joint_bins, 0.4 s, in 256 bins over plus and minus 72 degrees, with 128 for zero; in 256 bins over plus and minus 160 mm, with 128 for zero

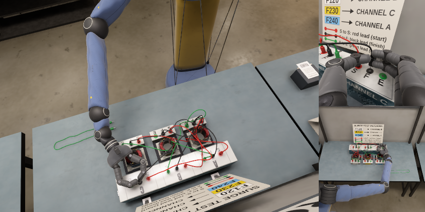R joints 40 51 -50 60 -6 31 145, 1052 -536 141, 84 53 -10, 53 -84 4, 2, tips 0 -14 159, 15 9 160, -15 12 160. Torso joints 863. Base. Camera 1163 -426 992, -46 2 -89, 14 99 -5

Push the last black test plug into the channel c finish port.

126 126 130 126 131 132 128 0 128 132 124 128 124 126 128 124 126 128 128 128 128
